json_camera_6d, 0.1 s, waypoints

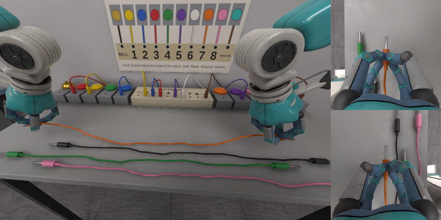R 275 58 289, 54 71 45, -65 70 -31, 4, tips 0 -3 119, 6 0 121, 0 14 121, -15 0 121. L -364 31 327, -55 66 51, -54 -75 39, 7, tips 0 6 121, 6 0 120, 0 -15 121, -15 0 121. Base. Head 0 35. Camera 278, 0 -82 -57
{"right": {"position": [0.275, 0.058, 0.289], "rotation": [0.534, 0.118, -0.837, -0.647, 0.695, -0.314], "gripper": 0.004, "thumb": [0.000, -0.003, 0.119], "index": [0.006, 0.000, 0.121], "middle": [0.000, 0.014, 0.121], "ring": [-0.015, 0.000, 0.121]}, "left": {"position": [-0.364, 0.031, 0.327], "rotation": [-0.637, 0.062, -0.768, -0.539, -0.748, 0.387], "gripper": 0.007, "thumb": [0.000, 0.006, 0.121], "index": [0.006, 0.000, 0.120], "middle": [0.000, -0.015, 0.121], "ring": [-0.015, 0.000, 0.121]}, "base": [0.000, 0.000, 0.000], "head": [0.001, 0.610]}

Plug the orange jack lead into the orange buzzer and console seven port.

{"right": {"position": [0.277, 0.040, 0.286], "rotation": [0.525, 0.187, -0.830, -0.689, 0.666, -0.286], "gripper": 0.000, "thumb": [0.000, 0.009, 0.111], "index": [-0.016, 0.000, 0.104], "middle": [0.000, -0.008, 0.107], "ring": [0.007, 0.000, 0.107]}, "left": {"position": [-0.349, 0.014, 0.324], "rotation": [-0.629, 0.129, -0.767, -0.594, -0.715, 0.368], "gripper": 0.000, "thumb": [0.000, -0.005, 0.114], "index": [-0.011, 0.000, 0.108], "middle": [0.000, 0.003, 0.111], "ring": [0.003, 0.000, 0.111]}, "base": [0.000, 0.000, 0.000], "head": [0.006, 0.609]}
